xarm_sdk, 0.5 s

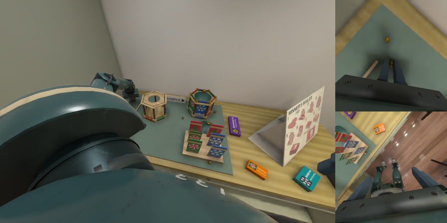R 330 -126 398, 0 0 -100, 0 -100 0, 110. L 359 786 26, 18 33 -93, 88 -48 0, 13. Base. Head 48 44. Camera 84 61 593, 48 54 -69, 74 -67 0
right.set_servo_cartesian([329.5, -125.5, 397.8, -180.0, 0.0, 0.0])
right.set_gripper_position(850)
left.set_servo_cartesian([359.1, 785.9, 25.6, -179.9, -21.9, 61.5])
left.set_gripper_position(101)
base.move(0.0, 0.0, 0.0)
head.move(48.0, 43.9)

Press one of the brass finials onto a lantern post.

left.set_servo_cartesian([367.3, 743.6, 106.0, -179.9, -21.8, 61.5])
left.set_gripper_position(3)
base.move(0.1, 0.0, 0.0)
